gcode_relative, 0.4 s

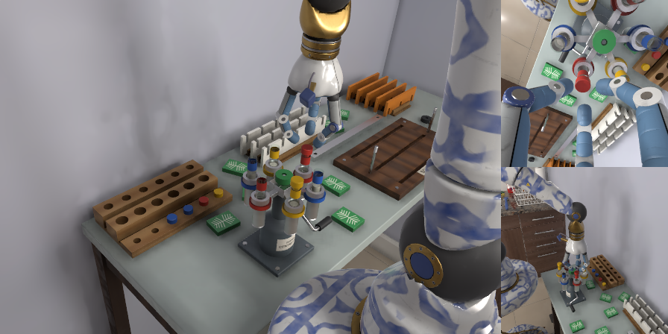R 375 -157 245, 0 -1 -100, 100 -1 0, 29, tips 0 -23 147, 19 12 146, -19 11 146. Base. Camera -12 408 653, 55 -60 -58, -71 -70 5

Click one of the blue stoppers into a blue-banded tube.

G91 G1 X52.0 Y46.7 Z7.3 A0.0 B0.0 C0.0 S29.5
